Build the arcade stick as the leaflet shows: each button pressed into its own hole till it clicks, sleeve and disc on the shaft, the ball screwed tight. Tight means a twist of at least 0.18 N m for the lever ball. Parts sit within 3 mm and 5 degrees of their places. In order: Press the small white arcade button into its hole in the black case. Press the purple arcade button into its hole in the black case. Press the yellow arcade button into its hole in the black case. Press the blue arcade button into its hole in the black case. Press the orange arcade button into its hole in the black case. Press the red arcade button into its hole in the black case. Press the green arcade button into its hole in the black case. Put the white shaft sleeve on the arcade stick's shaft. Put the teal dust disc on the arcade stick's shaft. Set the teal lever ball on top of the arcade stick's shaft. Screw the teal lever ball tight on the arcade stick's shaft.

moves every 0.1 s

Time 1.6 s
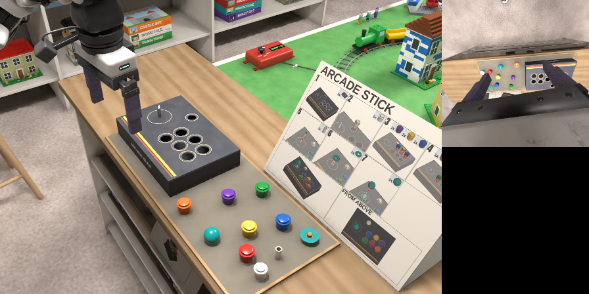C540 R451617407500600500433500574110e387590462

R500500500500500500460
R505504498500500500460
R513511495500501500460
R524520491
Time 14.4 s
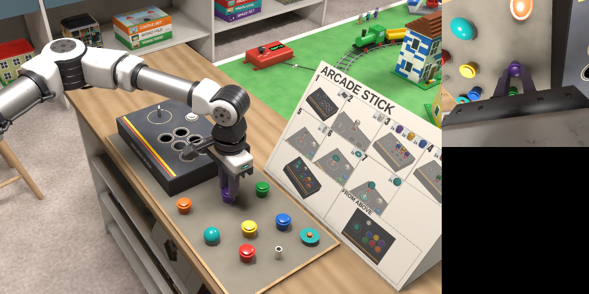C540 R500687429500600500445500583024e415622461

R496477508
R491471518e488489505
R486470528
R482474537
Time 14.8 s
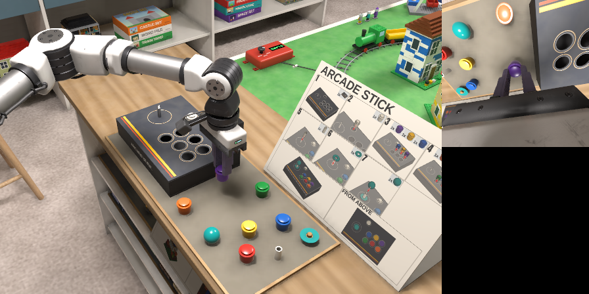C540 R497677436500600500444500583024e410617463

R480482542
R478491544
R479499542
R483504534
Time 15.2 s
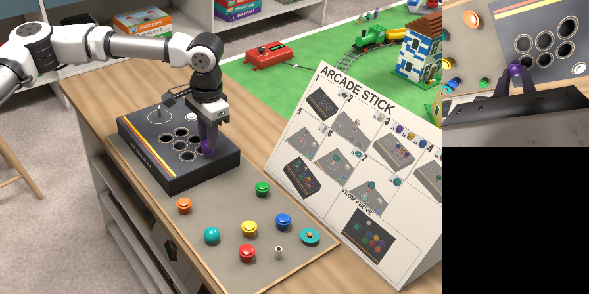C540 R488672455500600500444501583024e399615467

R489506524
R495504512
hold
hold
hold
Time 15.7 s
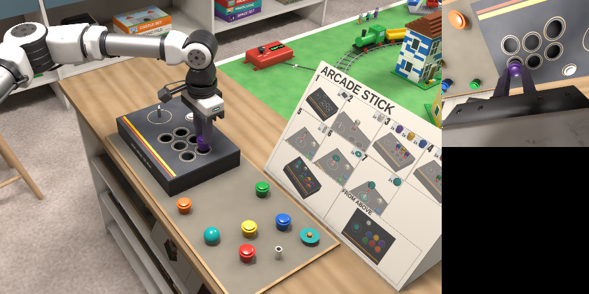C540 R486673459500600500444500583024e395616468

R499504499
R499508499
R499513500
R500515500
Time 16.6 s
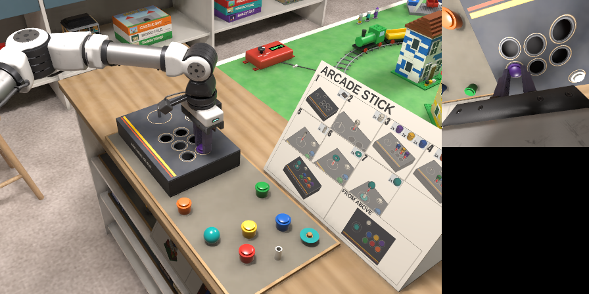C540 R486680459500600500444500583024e395620468

R500499500
R500498500
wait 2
R500498500500500500514
R500498500500500500507
hold
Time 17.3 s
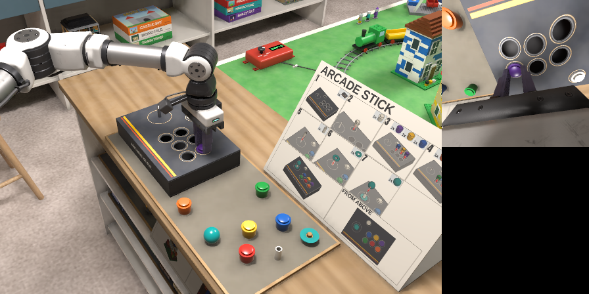C540 R486680459500600500444500583024e395619468

hold
hold
hold
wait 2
R499494500
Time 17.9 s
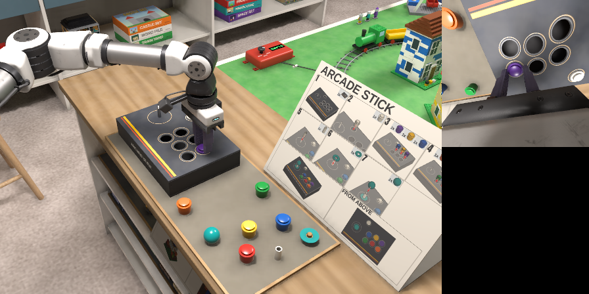C540 R486680459500600500444500583031e395619468

R500488498
R503483493
R508483484
R514486471
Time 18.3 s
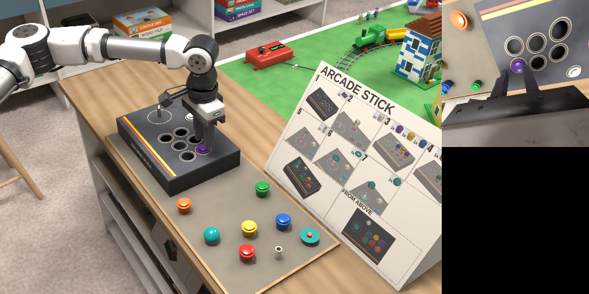C540 R487674456500600500444500583031e396616468

R519492460
R522498453
R523502452
R523506452
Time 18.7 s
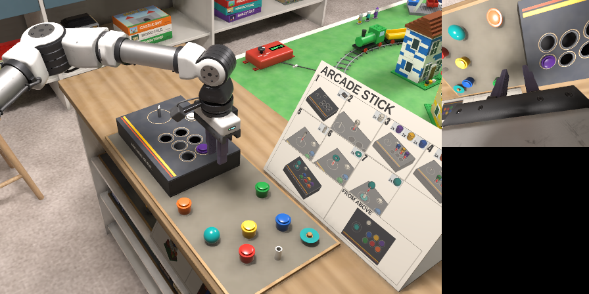C540 R494672441500600500444500583031e408615464

R523508453
R522511453
R522513454
R521516456
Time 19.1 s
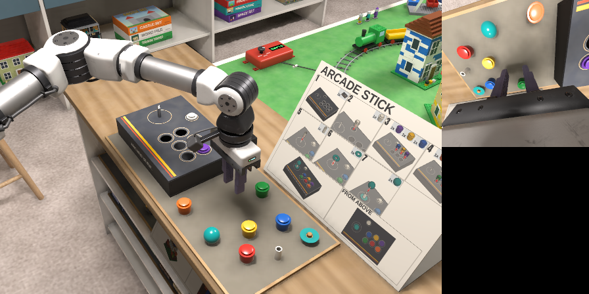C540 R504677419500600500444500583031e421616457

R520518460
R515518469
R510515479
R505509490
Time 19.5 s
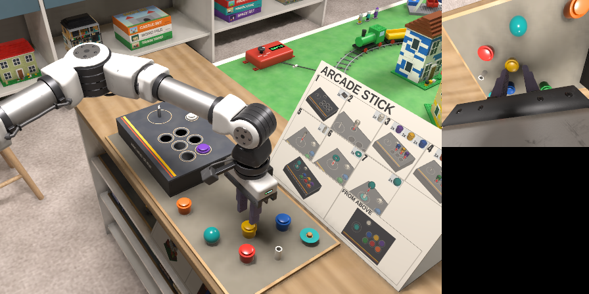C540 R510684406500600500445500583031e431620450

hold
hold
hold
R500504499
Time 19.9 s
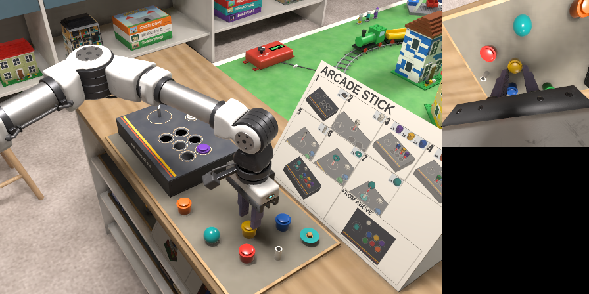C540 R510684405500600500444500583031e431620450

R500509499
R499511499
R500510500
R500507501
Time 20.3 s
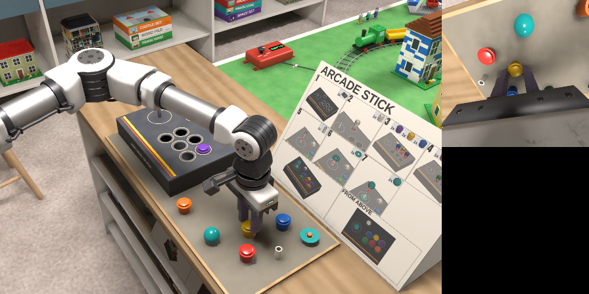C540 R510688405500600500445500583031e432622450

R500504500
hold
R500501500500500500470
hold
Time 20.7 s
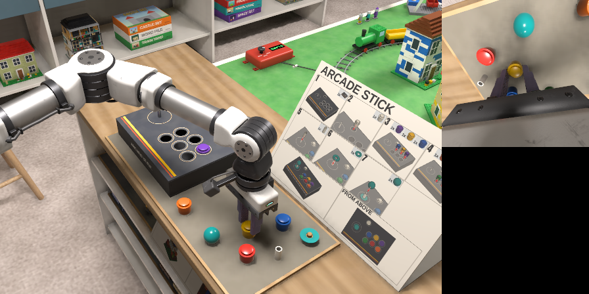C540 R510689405500600500445500583031e432622450

hold
hold
hold
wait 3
R500496500
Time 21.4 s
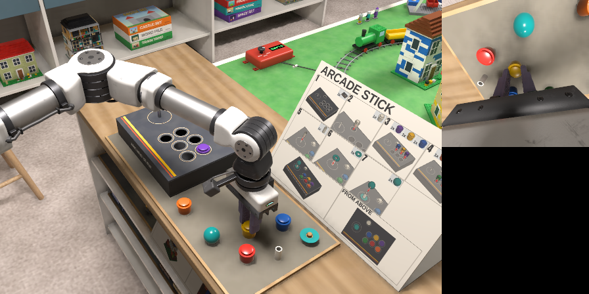C540 R510689405500600500445500583024e432622450

R499491501
R495488510
R489488521e483498513
R484484534
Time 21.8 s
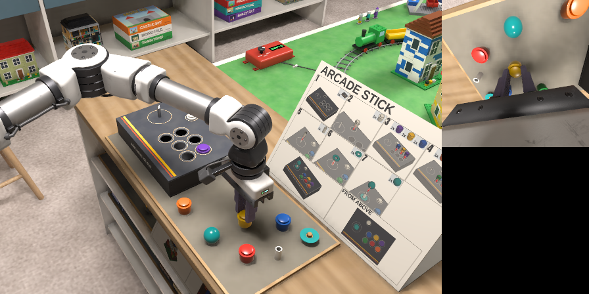C540 R508684410500600500444500583024e428621452

R480481541
R478478545
R477478546
R477479546
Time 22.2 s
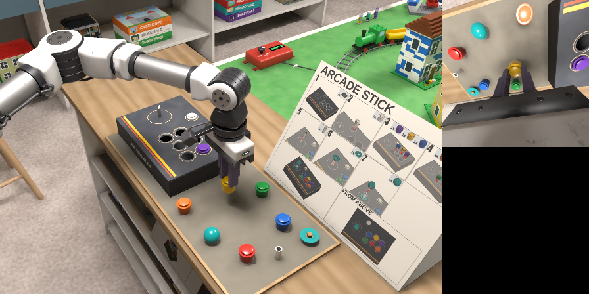C540 R499675429500600500444500583024e415617460

R477480546
R477480547
R477482548
R476485548
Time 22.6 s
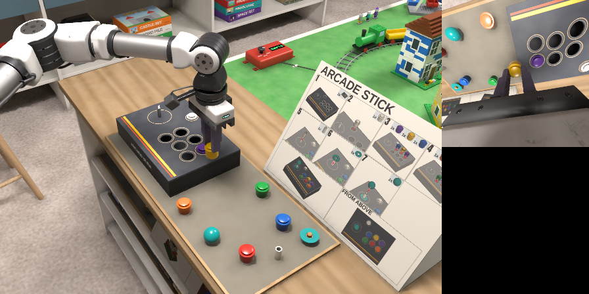C540 R490668448500600500444500583024e402613466

R476490548
R477499547
R479509544
R485518530
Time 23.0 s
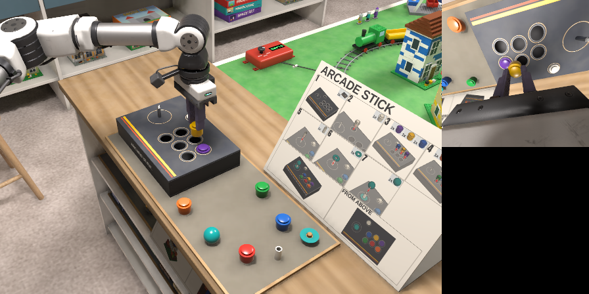C540 R481668467500600500444500583024e391614469

R493521515
R498515505
hold
hold
hold
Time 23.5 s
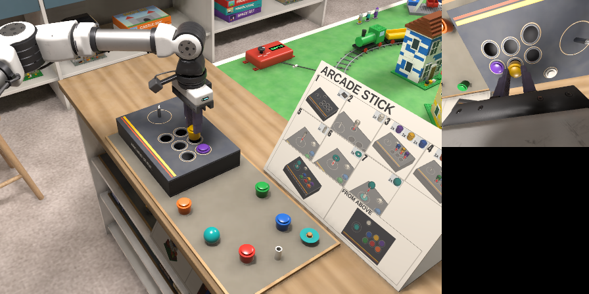C540 R480673469500600500444500583024e389616469

R500504500
R501509500
R501513500
R501515500
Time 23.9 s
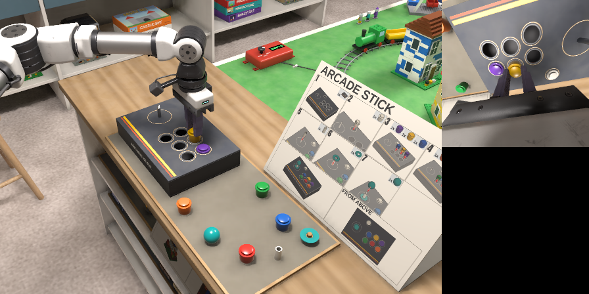C540 R480676469500600500444500583024e389618469

R500516500
R500514500
R499509500
R500504500
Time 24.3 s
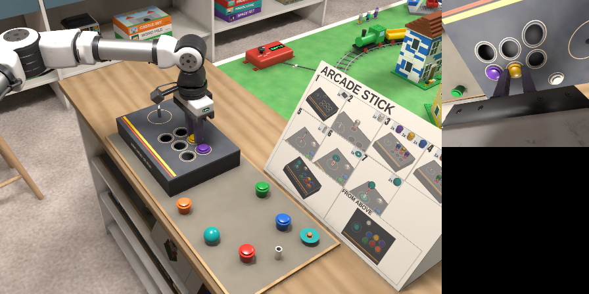C540 R480680469500600500444500583024e389620470

R500501500
R500499500
R499498500
hold
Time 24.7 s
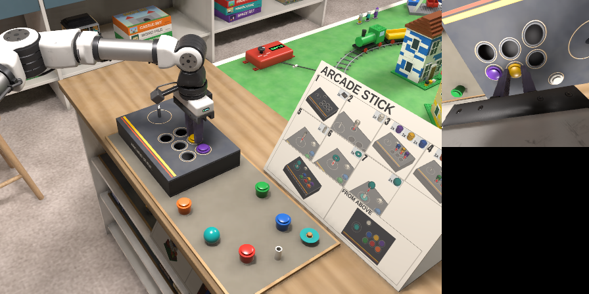C540 R480680469500600500445500583024e389620470

hold
R500498500500500500515
R500498500500500500507
hold
hold
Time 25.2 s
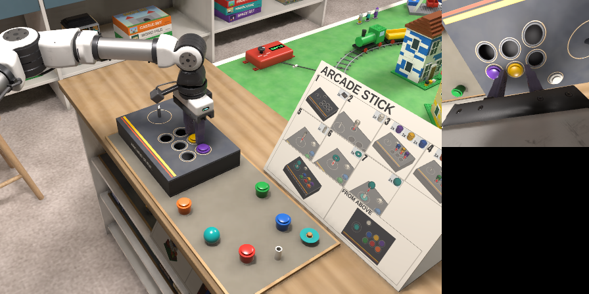C540 R480680469500600500444500583039e389620470

hold
hold
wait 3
R500494499
R500487498
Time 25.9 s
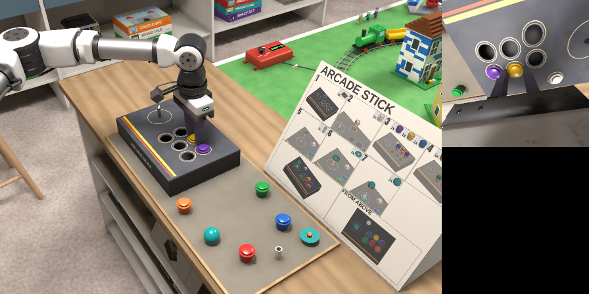C540 R480679469500600500444500583031e389619470

R504480494
R510478488
R521482476
R530489464
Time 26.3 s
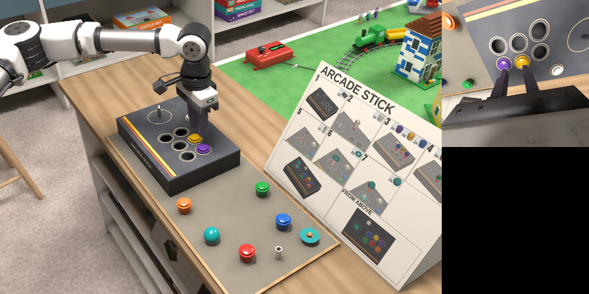C540 R483672466500600500444500583031e393615468

R536497457
R537503456
R537508457
R536510457
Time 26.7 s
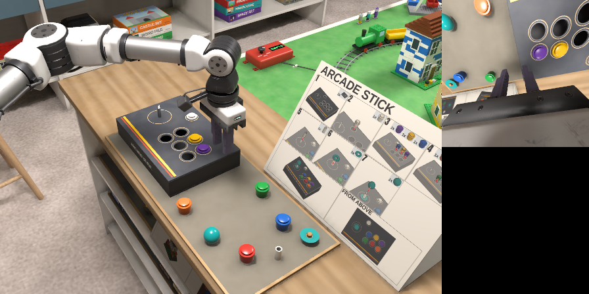C540 R499672446500600500444500583031e409615463

R536512458
R536513457
R536514457
R536515458
